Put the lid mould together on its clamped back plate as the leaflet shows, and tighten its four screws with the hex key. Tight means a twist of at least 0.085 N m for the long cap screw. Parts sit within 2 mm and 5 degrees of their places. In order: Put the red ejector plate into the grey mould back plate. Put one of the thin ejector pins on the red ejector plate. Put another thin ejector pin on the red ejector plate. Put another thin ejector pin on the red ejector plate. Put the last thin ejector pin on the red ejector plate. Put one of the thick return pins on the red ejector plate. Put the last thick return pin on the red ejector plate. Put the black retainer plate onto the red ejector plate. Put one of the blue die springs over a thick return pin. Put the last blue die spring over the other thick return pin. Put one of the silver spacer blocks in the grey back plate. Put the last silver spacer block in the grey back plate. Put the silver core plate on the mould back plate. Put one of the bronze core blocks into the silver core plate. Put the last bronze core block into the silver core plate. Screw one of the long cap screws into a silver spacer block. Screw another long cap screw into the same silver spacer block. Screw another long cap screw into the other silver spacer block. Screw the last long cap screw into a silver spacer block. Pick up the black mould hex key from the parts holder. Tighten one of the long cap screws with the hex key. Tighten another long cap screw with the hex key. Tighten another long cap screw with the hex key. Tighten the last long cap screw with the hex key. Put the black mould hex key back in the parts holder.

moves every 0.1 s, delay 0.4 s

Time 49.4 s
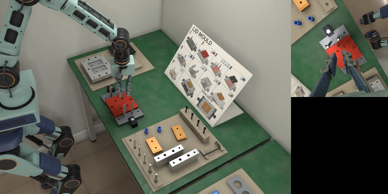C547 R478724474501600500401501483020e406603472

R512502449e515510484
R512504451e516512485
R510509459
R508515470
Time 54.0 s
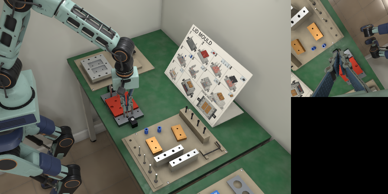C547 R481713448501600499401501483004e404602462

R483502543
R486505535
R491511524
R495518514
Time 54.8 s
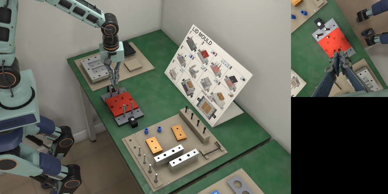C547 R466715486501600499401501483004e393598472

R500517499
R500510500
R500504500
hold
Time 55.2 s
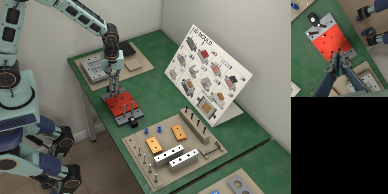C547 R465728488500600500401500483004e400601475

hold
hold
hold
hold
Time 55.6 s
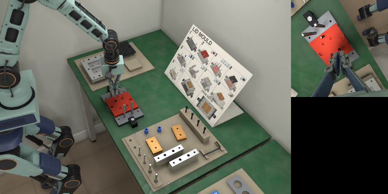C547 R465734488501600500401501483004e403602475

R500500501
R501502501
R501503500
R500504500
R499504500
R500504500
R500504500
R500504500
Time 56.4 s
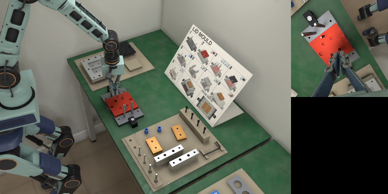C547 R466734488501600500401501483004e404603476

R500500500
hold
hold
hold
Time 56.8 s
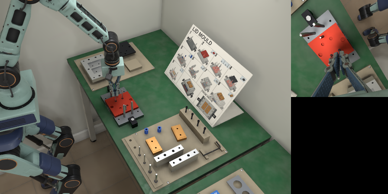C547 R465736488501600500401501483004e405603476

hold
hold
R500500500500500500514
hold
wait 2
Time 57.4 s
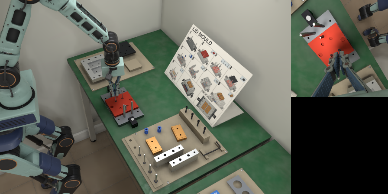C547 R465736488501600500401501483004e405603476

hold
R500496500
R500490500
R500482500
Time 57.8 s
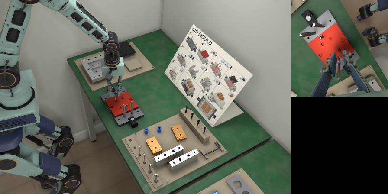C547 R465736488501600500401501483020e405603476

R500476499
R504479491
R509486480
R514493468
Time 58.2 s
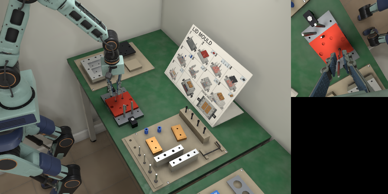C547 R465733488501600500401501483020e404602475

R517496458
R519499452
R520500451
R520501450
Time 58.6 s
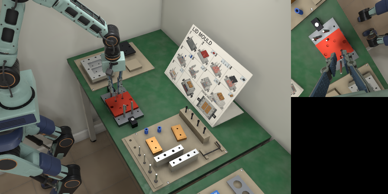C547 R468725482501600500401501483020e399600472

R520500450
R520500450
R521500451
R520500452
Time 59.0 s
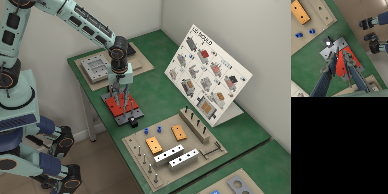C547 R476724461500600500401500483020e405602467

R520500450e519514483
R519503454e519516484
R517507458e518517483
R513512467
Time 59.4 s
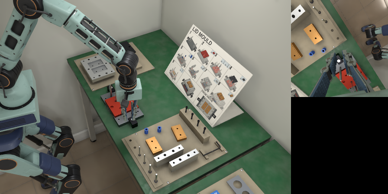C547 R486724440500600500401500483020e413606459

R509516478
R506515489
R502511496
R500506499
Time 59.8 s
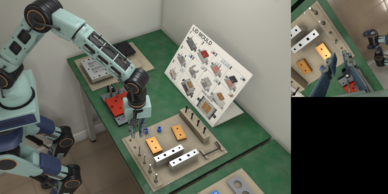C547 R493726420500600500401500483020e421614451

hold
hold
R500504500
R500509500
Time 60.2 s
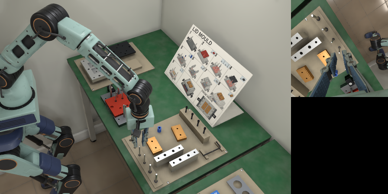C547 R495732416500600500401500483020e426618447

R500515500
R500518500
R499515500
R499509500
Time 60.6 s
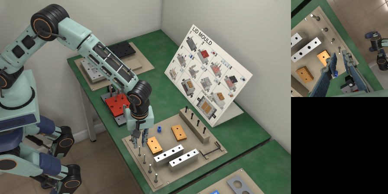C547 R495733415501600500401501483020e426619447

R500504500500501499500
hold
R500500500500500500500
hold
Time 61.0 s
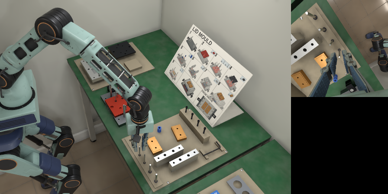C547 R495740415501600500401501483020e428621446

R500500500500500500480
hold
hold
hold
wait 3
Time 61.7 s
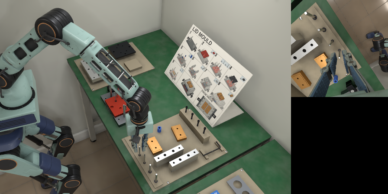C547 R495740415501600500401501484020e429621446

hold
R500499500
R500495500
R500489500
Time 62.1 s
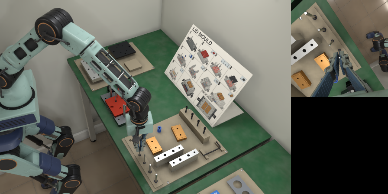C547 R495740415501600500401501484004e429621446

R500478500
R500469500
R500461500
R501459500
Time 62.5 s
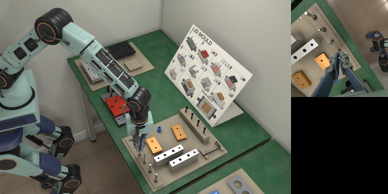C547 R495740415501600500401501484004e428621446

R500464502
R498473507
R496482519
R493489532
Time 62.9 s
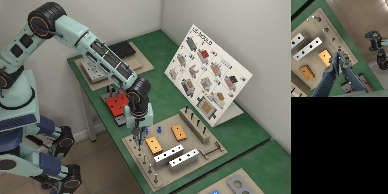C547 R495727415502600500401502484004e423616447

R490494543
R488498550
R488500552e487489523
R488500553
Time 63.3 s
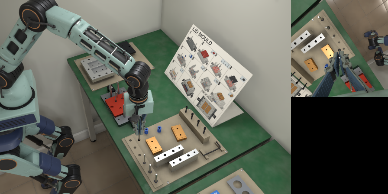C547 R494714419502600500401501484004e418611450

R488500553
R487500552501499501500
R488500552
R489500550
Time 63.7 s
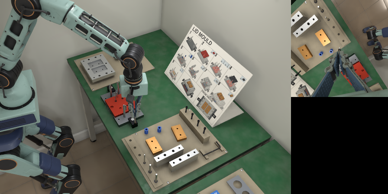C547 R489713440502600499401501484004e411606459

R489503545
R491505537
R494510525
R497517514
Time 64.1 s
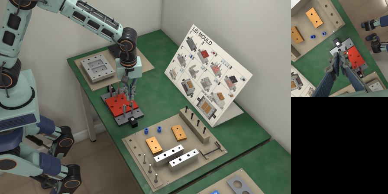C547 R484713463501600500401501483004e406602466

R499528506
R499534502
R500532500500500500500
R500526499
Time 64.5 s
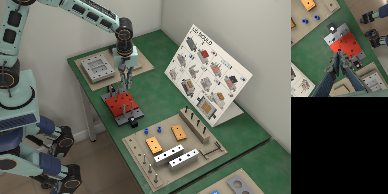C547 R480715480501600500401501483004e404602471

R500517499
R500510500
hold
R500501500
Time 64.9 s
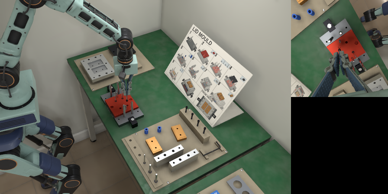C547 R480729481500600500401500483004e410606473

hold
hold
hold
hold
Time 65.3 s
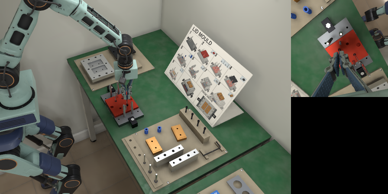C547 R480734481500600500401500483004e413607473

R500500499
R500501499
R500503499
R500504500
R500504500
R500503500
R500503500
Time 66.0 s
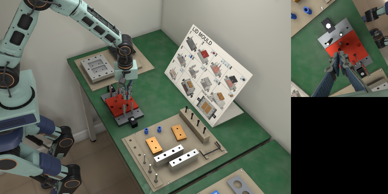C547 R480734481501600500401501483004e413607473

R500504500
R500504500
R500500500
hold
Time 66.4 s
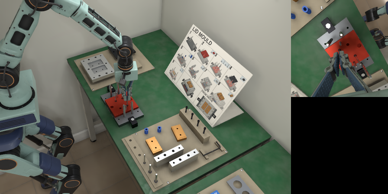C547 R480736481501600500401501483004e414608473

hold
hold
hold
hold
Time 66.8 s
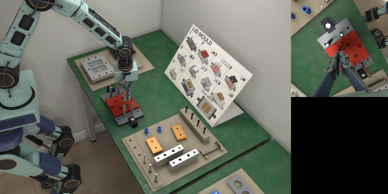C547 R480736481501600500401501483004e414608473

R500500500500500500514
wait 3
R500499500
R500494500
R500488500
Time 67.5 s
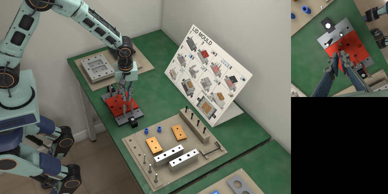C547 R480736481501600500401501483015e414608473

R500480500
R501476497
R503480488
R507487476
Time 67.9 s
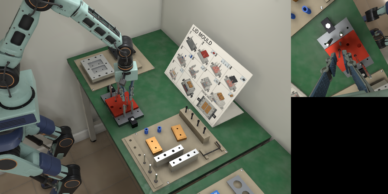C547 R480735481500600500401501483020e414608473

R510494464
R512497455
R514499450
R514500449
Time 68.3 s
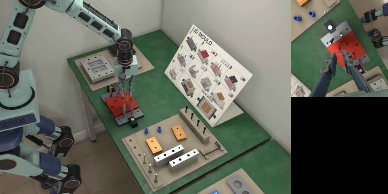C547 R480726479501600500401501483020e409605471

R514501449
R514501449
R515500448
R514500449
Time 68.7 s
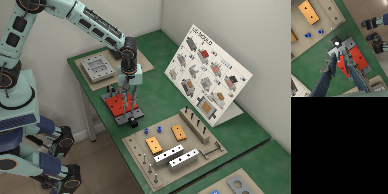C547 R485724460500600500401500483020e412606465

R514500449
R514501451e514515482
R513504453
R511508459
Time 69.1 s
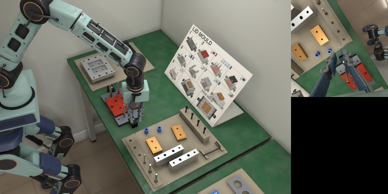C547 R492724438500600500401500483020e418610456

R508513469
R506516481
R503514491
R501509496
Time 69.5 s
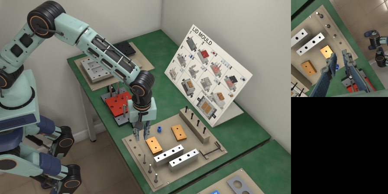C547 R498725416500600500401500483020e425617447

R500504500
hold
hold
R500500500
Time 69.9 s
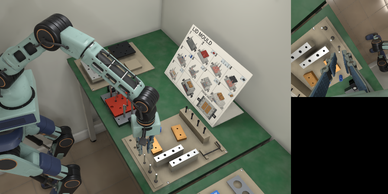C547 R500731406500600500401500483020e429623441

R500501500
R500505500
R500510500
R500515500
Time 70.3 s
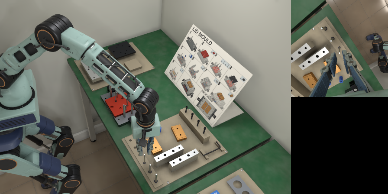C547 R500732406500600500401500483020e429624441

R500517500
R500514500499500499500
R499509500
hold
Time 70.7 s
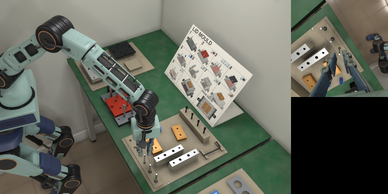C547 R500735406500600500401500483020e430624441

R500501500
hold
R500500500
R500500500500500500480
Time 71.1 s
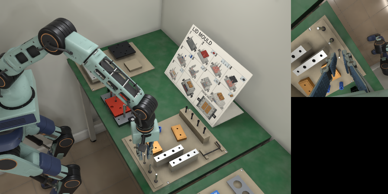C547 R500740406501600499401501483020e431626440

hold
hold
hold
hold
hold
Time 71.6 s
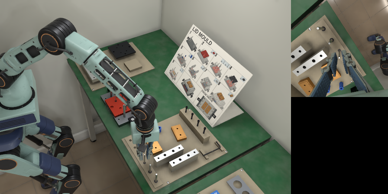C547 R500740406501600499401501483012e431626440

R501498500
R501494500
R500488500
R500479500
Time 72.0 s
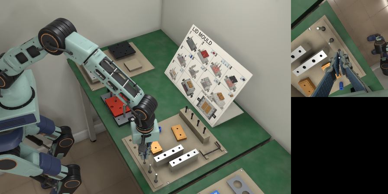C547 R500740406501600499401501483004e431626440

R500470500
R500461500
R500460500
R500464501
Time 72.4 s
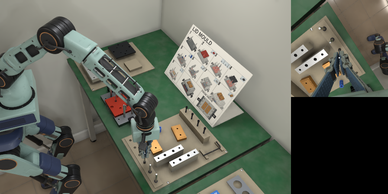C547 R501737406501600499401501483004e431625440

R497473505501500501500
R493482517
R489489529
R484494541e483481524
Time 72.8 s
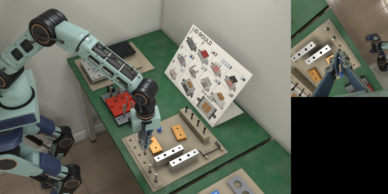C547 R501720406502600499401501483004e426620442

R481497548
R480499549
R480500549
R480500549
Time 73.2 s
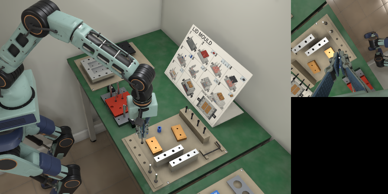C547 R497713415501600500401501483004e421614446

R480500550
R481500549
R481500549
R480500547
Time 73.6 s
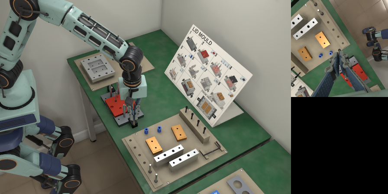C547 R488713437501600500401501483004e412606456

R481501546
R484503541
R487506532500500501500
R492512520
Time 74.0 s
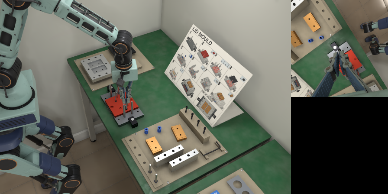C547 R479713459501600499401501483004e403601463

R496519511
R498528504
R499533501
R500531500
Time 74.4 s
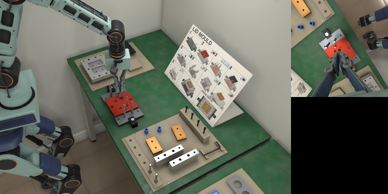C547 R473715475501600499401501483004e398599467

R500524500
R499515500
R500509500
R500504500
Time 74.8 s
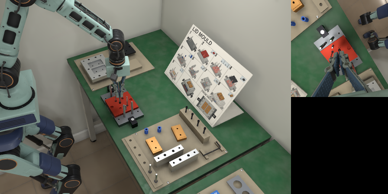C547 R472727477500600499401500483004e403601469

hold
hold
hold
hold
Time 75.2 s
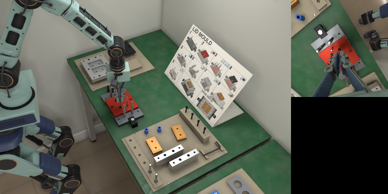C547 R472734477500600500401500483004e408604470

hold
R501500499
R501501499
R500502499
R500503500
R500504500
R500504500
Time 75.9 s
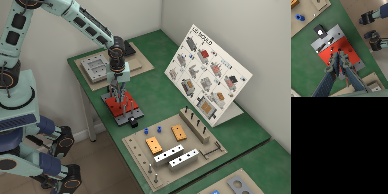C547 R472734476500600500401500483004e408604469

R500504500
R500504500
R500504500
R500500500
